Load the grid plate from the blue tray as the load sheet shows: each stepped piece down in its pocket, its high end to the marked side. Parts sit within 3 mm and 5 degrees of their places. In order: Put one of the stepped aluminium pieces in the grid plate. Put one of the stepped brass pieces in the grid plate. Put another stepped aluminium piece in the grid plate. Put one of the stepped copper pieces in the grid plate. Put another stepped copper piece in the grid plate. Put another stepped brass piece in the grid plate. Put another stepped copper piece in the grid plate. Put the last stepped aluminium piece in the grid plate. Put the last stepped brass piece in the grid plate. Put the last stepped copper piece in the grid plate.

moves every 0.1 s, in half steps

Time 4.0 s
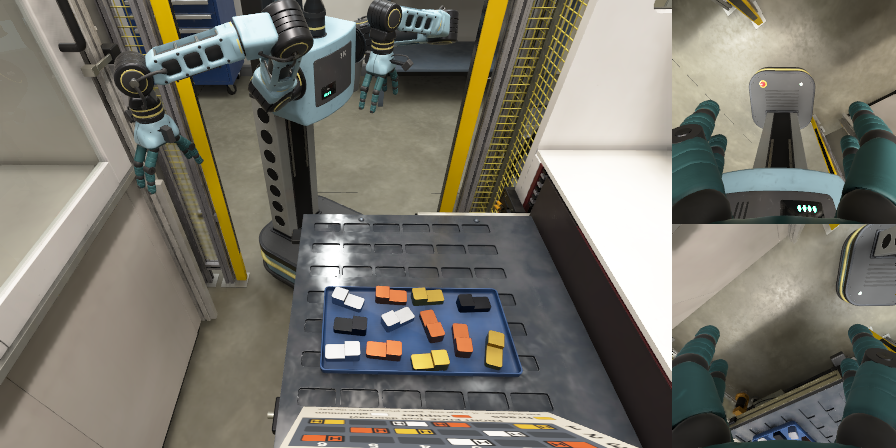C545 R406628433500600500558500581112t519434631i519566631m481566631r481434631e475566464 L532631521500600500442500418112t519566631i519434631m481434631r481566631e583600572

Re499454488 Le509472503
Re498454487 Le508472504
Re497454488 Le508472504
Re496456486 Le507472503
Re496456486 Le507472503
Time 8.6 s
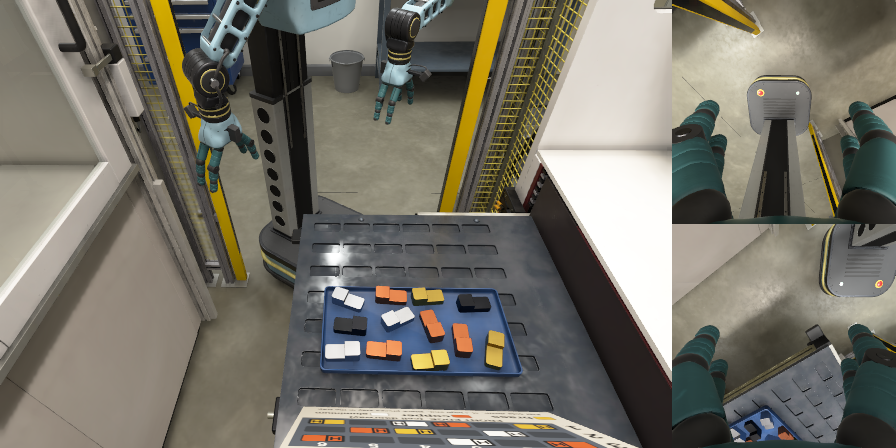C545 R442625431497599510557494582112t519434631i519566631m481566631r481434631e485513456 L542632506500600501442501419112t519566631i519434631m481434631r481566631e582564570

R648488498513498501500 L539506447
R648488498513500501500 L541506446
R646488496513500501500 L539506447
R646488496513498501500 L539504447
R645488497513498501500 L539504447
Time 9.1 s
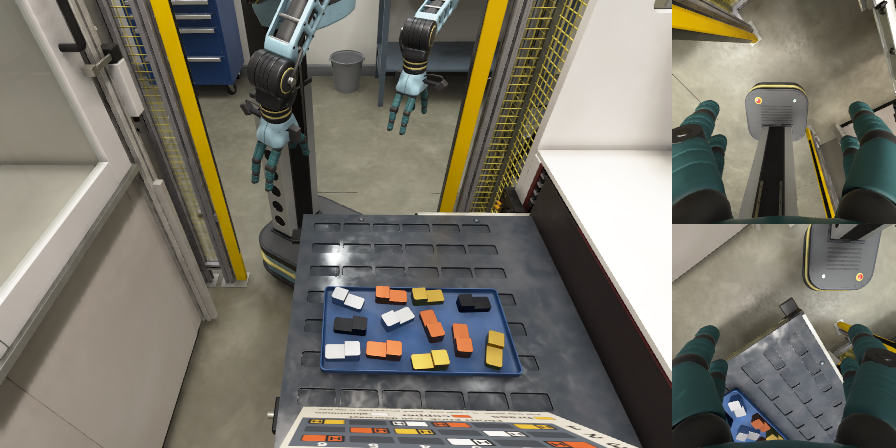C545 R469623430494598517557489582112t519434631i519566631m481566631r481434631e504517469 L550634496499600501442501418112t519566631i519434631m481434631r481566631e579564564

R646488496513498501500 L541504446
R646488496511498502500 L538506446
R646488496513498501500 L539506447
R646488496512498499500 L539506447
R646486496512500499500 L541504446
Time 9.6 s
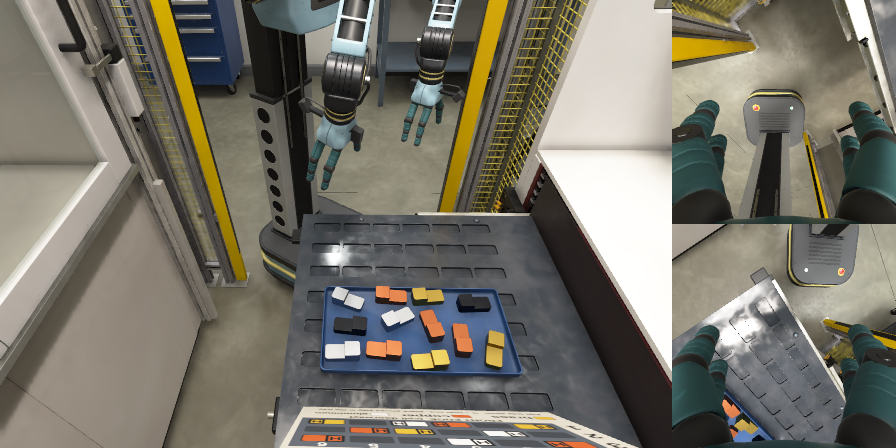C545 R501621428491596526556483581112t519434631i519566631m481566631r481434631e512524477 L559635484499600501442500419112t519566631i519434631m481434631r481566631e573565557

R645486495510500501500 L538504446
R632488496510500501500 L534504451
R614488498510498501500e503540479 L530502458
R577492500e498528479 L521502474
Re496514486 L511500488
